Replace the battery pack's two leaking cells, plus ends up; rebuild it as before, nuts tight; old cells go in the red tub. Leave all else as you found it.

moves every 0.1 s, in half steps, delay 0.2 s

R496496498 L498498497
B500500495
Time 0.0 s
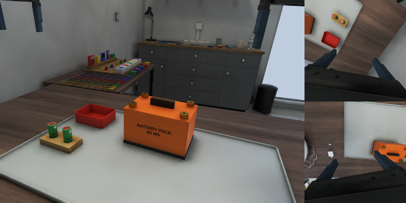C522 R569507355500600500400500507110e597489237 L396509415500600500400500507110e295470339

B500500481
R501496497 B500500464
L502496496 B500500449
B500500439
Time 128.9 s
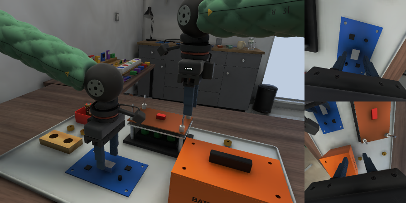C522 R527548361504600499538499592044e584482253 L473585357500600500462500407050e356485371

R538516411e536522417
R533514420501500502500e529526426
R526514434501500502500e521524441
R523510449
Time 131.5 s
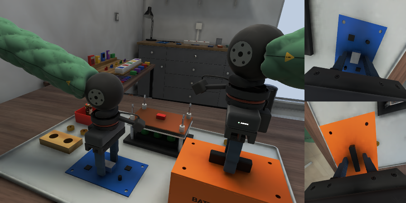C522 R541562331500600500537500593044e598494219 L473591357500600500462500407050e356489371

R499496498500500500463 L497496499500500500467
R497496499
L497498499
hold
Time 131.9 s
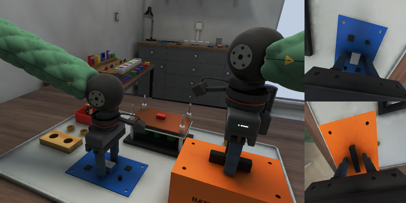C522 R542563331500600499537501593032e599494219 L474591357500600500462500407046e357489371

hold
L497498499
L497498499500500500493
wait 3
L497472499
L497444499
L500414500e492464493
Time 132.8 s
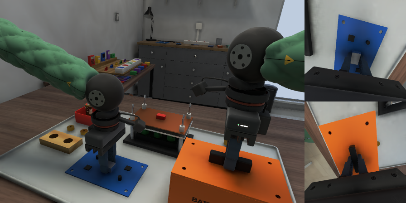C522 R541563331500600500537500593015e598494219 L474591357500600500462500407023e357489371

L501396502e493454490
L510388511e499456489
L521388521e510460489
L537402536e527472492
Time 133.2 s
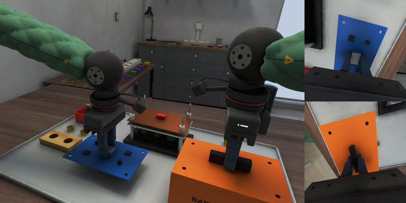C522 R541563331500600500537500593015e598494219 L474576358500600500462500407023e354481369

L552408553e543478493
L560426562e560490496
L568438569e573500496
L574454576e582510496
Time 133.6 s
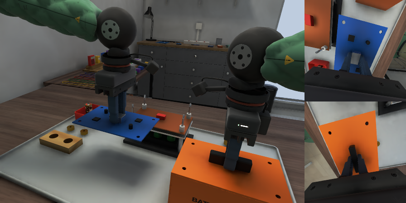C522 R541563331500600500537500593015e599494219 L481555365500600500462500407023e357472367

L574468578e589518496
L574486578e593528496
L568506569e593538496
L553526557
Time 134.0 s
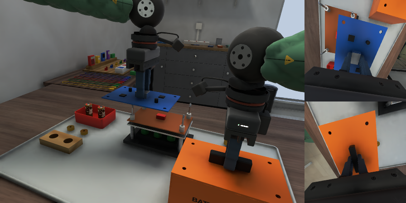C522 R542563331500600500537500593015e598494219 L495546379499600500462499407023e372472366

L537538540
L519542522
L506532508
L499516503
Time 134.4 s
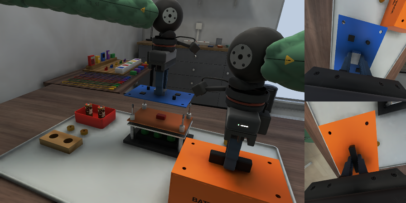C522 R542563331500600500537500593015e598494219 L509550393499600500462499407023e386478365

L497504499
hold
hold
hold
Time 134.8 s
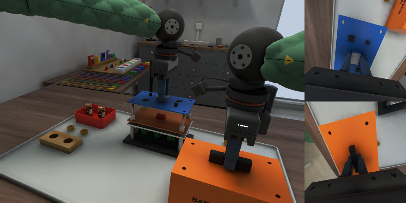C522 R541563331500600500537500593015e598494219 L510555395500600500462500407023e387481365

R497496499500500500500
L496496500
L495496498
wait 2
L496494500
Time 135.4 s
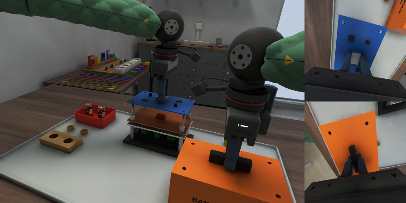C522 R541563331500600500537500593015e599494219 L510555395500600500462500407023e387481365

hold
L497496499
L500498500
L500500500
L499504498
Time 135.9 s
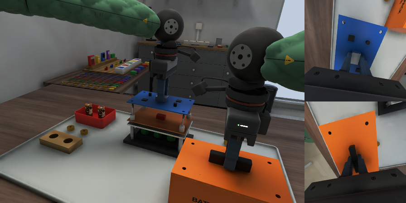C522 R541563331500600500537500593015e599494219 L510555395500600500462500407023e387481366

L496506497
L497508499
L497508499
L497508499
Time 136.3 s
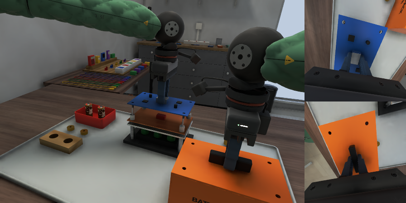C522 R541563331500600500537500593015e599494219 L510556395500600500462500407023e387482366

L497508499
L497508499
L497508499
L497508499
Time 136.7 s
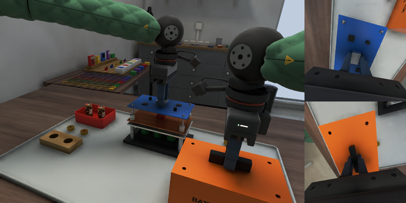C522 R541563331500600500537500593015e598494219 L510559395500600500462500407023e388483366

L497508499
L496508497
L496506497
L497506499
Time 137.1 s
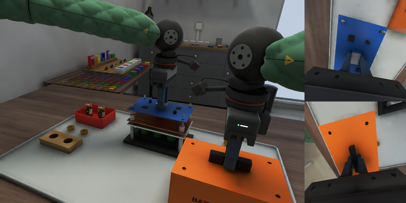C522 R541563331500600500537500593015e599494219 L510561395500600500462500407023e388484366

L497506499
L497508499
L497508499
L497504499
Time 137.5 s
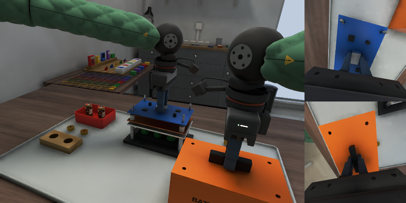C522 R541563331500600500537500593015e598494219 L510564395500600500462500407023e388486366

L497500499502500499527
hold
hold
hold
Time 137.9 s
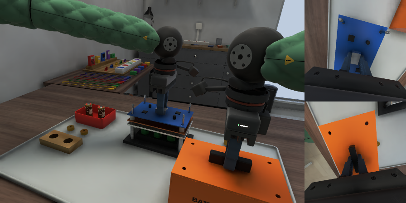C522 R541563331500600500537500593015e598494219 L510565395500600501462501407027e388486367

hold
hold
R497474499 L497472499
R497448499e496484506 L496448497500500500490e514486493
R497420499e494472507 L492432497e509476491
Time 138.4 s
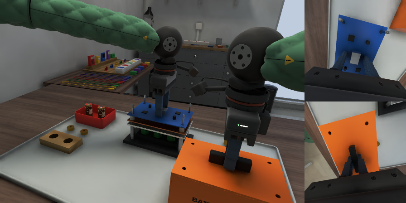C522 R541563331500600500537500593015e599494219 L510565395500600501462501407050e388486367

R495402503e492470511 L482434500500498500500
R489398514e489468523 L458448504500490500500
R484404527e486468535 L434466509500482500500
R478410542e480464551 L410486511499472498500
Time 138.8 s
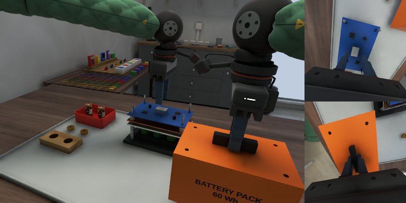C522 R541552331500600500537501593015e598488218 L510555395500600501462501407040e386480365

R472416553e474464566 L394502515499464498500
R464424568e467464580 L385516515498456501500
R459434577e461466590 L387522514498452501500
R456446585e456472598 L389528513500448500500
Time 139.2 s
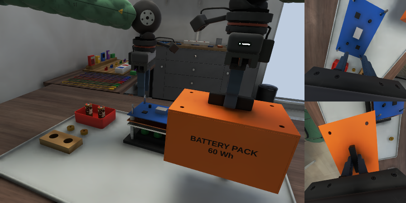C522 R537531339500600499537501593015e594480227 L492550398501600501481501402040e369475367

R453456589e451476601 L391534512500448500500
R451466592e447482603 L393540513500448500500
R451474592e442486603 L396542514500450500500
R451484592e439494604 L398548513500450500500
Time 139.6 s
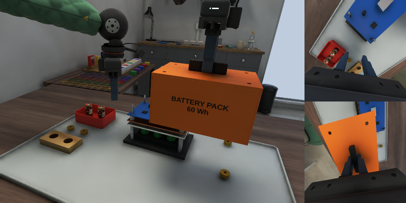C522 R529519357499600499537501593015e585472244 L468557401500600501518501402040e348475368

R451492592e436502603 L401552511500450500500
R454502586e437508596 L408556511500452500500
R458508580e438512589 L414558510500454500500
R466518565500500500500e447518576 L428560507498462501500
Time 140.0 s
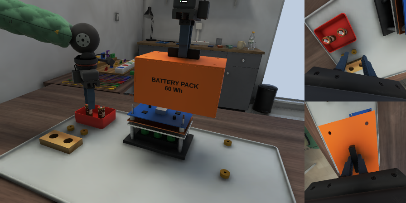C522 R518517377500600499537501593015e573469263 L447568404500600501553501415040e330477366

R473522550e457522563 L447556505500470500500
R486524531e471526547 L468550502500480500500
R493522514e481522531 L486538498500488500500
R500512504 L495520498
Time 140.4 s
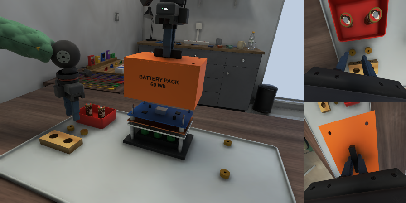C522 R511520391500600499537501593015e564470277 L433579406500600500573500432040e319482365

hold
R500494496
hold
hold
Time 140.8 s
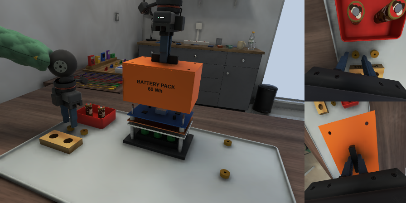C522 R510524395500600499537501593015e562472279 L430587406500600500578500438040e318485365

hold
R503494496 L503498496
R505494496 L505498497
hold
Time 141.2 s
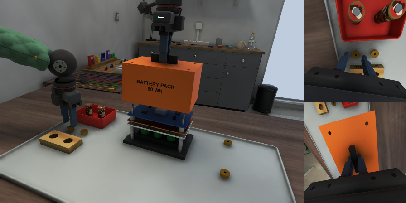C522 R509524395500600499537501593015e562472279 L429587406500600500578500438040e318485365

hold
hold
R501516497
R504538498502502499500
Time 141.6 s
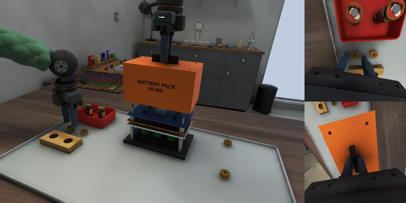C522 R510524395500600499537501593015e562472279 L430587406500600500578500438040e319485365

R504560498 L501496497
R501572497
R501580497
R501574497e498542519
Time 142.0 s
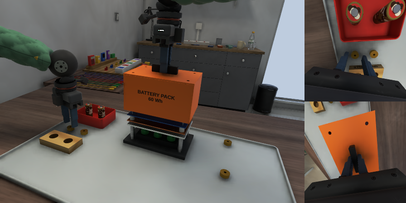C522 R510534395500600500538500593015e564476279 L430587406500600500578500438040e319485365

R501564497e496538520
R500548496e495534518
R500538496e493532519
R501526497e491522518
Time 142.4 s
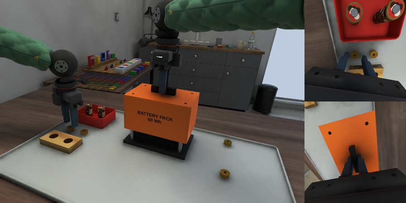C522 R510550395500600500538500593015e565483280 L430587406500600500578500438040e319484365

R499512498e492518515
Re492516515
hold
hold
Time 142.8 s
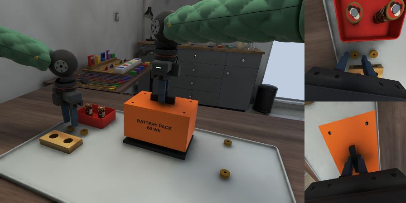C522 R510555395500600500538500593015e566486281 L430587406500600500578500438040e318484365

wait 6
R501496497498500501500
R501498497
R499502498
R501506497
